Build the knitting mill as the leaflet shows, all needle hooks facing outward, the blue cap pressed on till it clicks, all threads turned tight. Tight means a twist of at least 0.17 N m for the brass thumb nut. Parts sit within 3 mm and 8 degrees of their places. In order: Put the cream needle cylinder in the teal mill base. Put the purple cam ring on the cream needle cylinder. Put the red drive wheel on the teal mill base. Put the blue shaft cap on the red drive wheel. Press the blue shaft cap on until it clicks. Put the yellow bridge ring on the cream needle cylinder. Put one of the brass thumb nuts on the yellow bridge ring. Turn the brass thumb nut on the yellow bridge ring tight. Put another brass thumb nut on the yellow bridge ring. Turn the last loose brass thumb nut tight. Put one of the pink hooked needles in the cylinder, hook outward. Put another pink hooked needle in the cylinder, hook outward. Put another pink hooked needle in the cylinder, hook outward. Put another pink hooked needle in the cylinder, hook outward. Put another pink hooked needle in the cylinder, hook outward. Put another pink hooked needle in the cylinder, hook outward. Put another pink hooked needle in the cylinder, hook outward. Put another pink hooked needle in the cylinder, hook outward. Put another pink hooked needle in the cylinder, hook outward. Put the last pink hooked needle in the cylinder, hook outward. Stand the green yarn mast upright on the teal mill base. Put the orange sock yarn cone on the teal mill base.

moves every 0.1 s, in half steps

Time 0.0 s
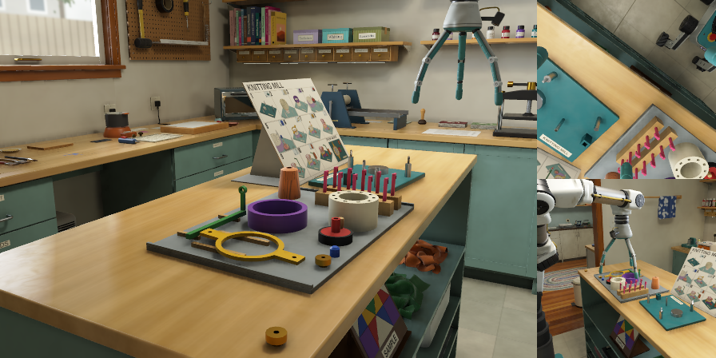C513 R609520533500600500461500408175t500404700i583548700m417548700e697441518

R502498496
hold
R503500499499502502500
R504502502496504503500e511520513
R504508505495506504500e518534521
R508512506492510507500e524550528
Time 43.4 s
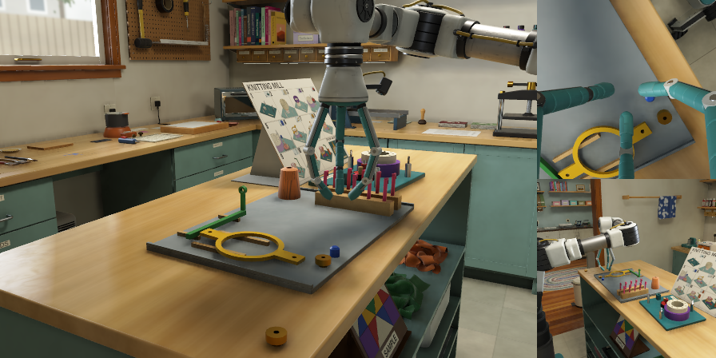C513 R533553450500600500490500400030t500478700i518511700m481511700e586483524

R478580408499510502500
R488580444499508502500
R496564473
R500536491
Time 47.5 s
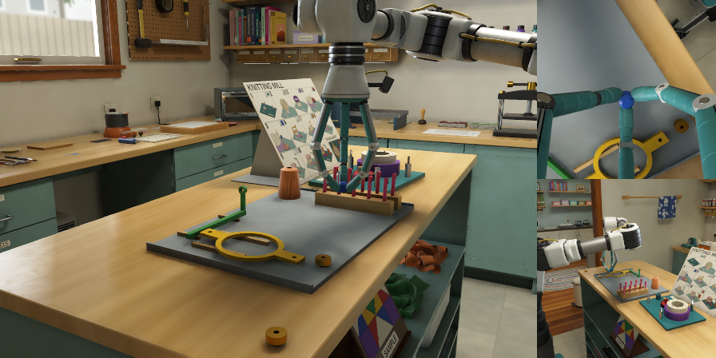C513 R537552462500600499487499401011t500489699i510506699m489506699e593485531

R541494650e615514582
R541498650499496497500e617516574
R541498650e613518564
R540498652499496497500e613522556
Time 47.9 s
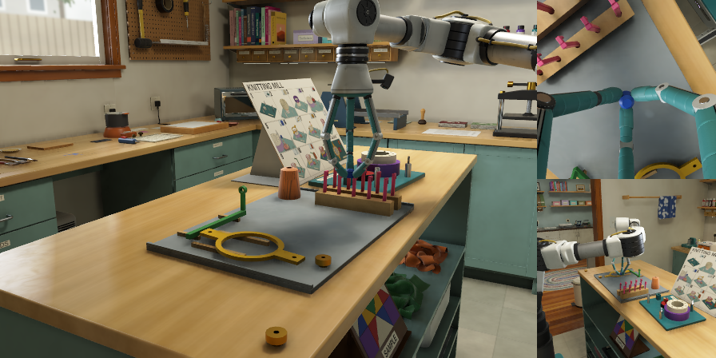C513 R544551490501600497489497401011t500489699i510506699m489506699e612488544

R540498652e611516547
R541498650499496497500
R541498650
R541498650
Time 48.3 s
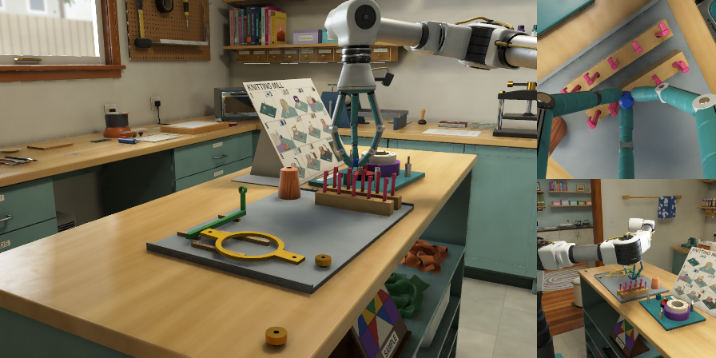C513 R551551515502600496491496400011t500489699i510506699m489506699e629490550

R540498652500498500500
R540498652498496499500
R541498650
R541498650
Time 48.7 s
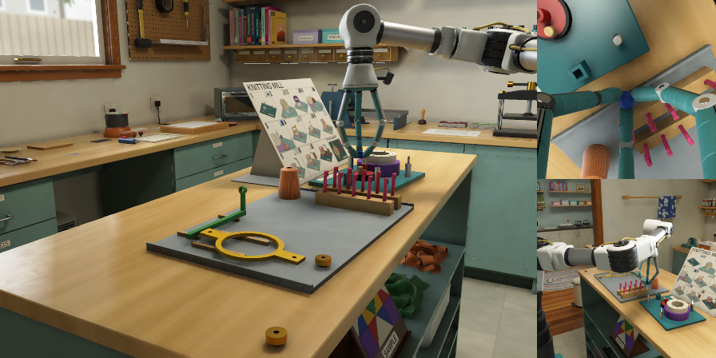C513 R558551541503600494493495400011t500489699i510506699m489506699e642493553

R541500650501498498500
R540504645
R537510632
R527520595
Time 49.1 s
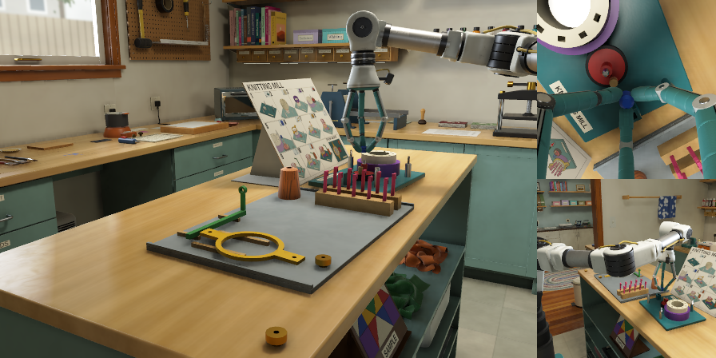C513 R564553564503600494494494400011t500489699i510506699m489506699e648494554

R518526557502498501500
R507522522
hold
Ri489492495m510493496
